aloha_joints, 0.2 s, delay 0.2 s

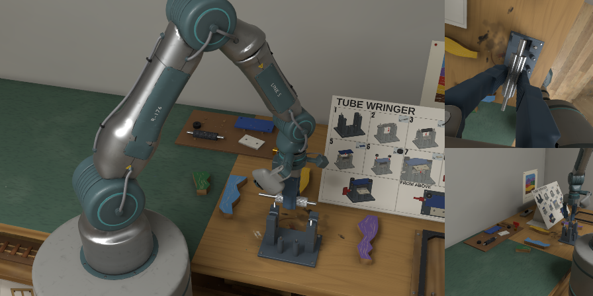R joints 33 28 124 0 28 -137, 399 -239 149, -1 0 -100, -97 -26 1, 24. Torso joints 265. Base. Camera -662 -732 1238, 66 43 -62, 52 -85 -3
[0.572, 0.493, 2.156, -0.006, 0.497, -2.398, 0.26, 0.265, 0.000, 0.000, 0.000]

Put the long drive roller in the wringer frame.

[0.597, 0.521, 2.156, -0.025, 0.470, -2.405, 0.15, 0.265, 0.000, 0.000, 0.000]
